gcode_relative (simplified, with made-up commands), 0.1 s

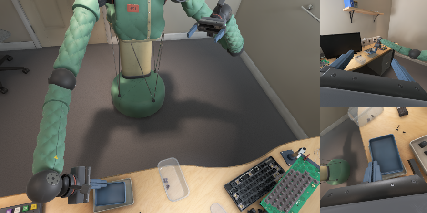R 1029 -280 71, -9 64 -76, 98 -9 -20, 2. L 597 192 369, 70 -71 -7, -70 -67 -23, 110. Camera 1239 -168 822, -56 19 -81, 21 97 8

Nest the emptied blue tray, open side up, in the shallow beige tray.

T1 G91 G1 X-0.2 Y-0.9 Z-6.2 A-2.0 B-3.1 C1.9 S0.0
